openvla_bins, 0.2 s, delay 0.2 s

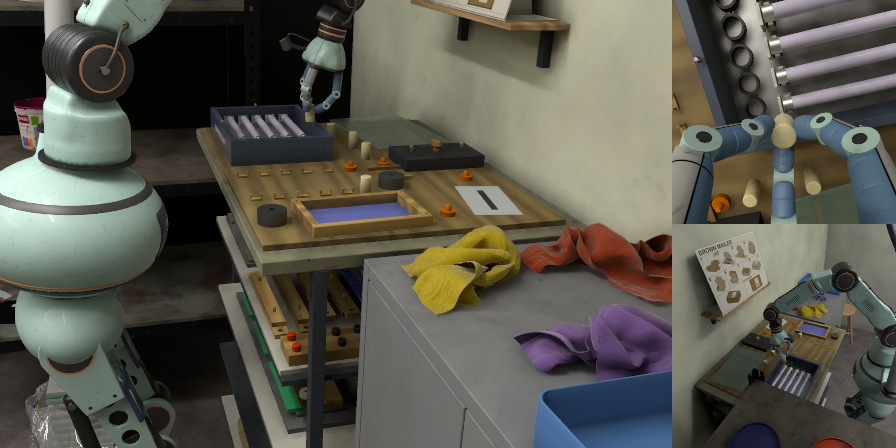R -55 -264 1674, -28 90 34, 42 -20 89, 16, tips 0 -17 146, 14 9 147, -13 7 146. Base. Camera 495, 3 -93 -37

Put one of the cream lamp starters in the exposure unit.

121 135 120 130 137 129 1 128 127 129 130 129 130 126 130 129 128 128 128
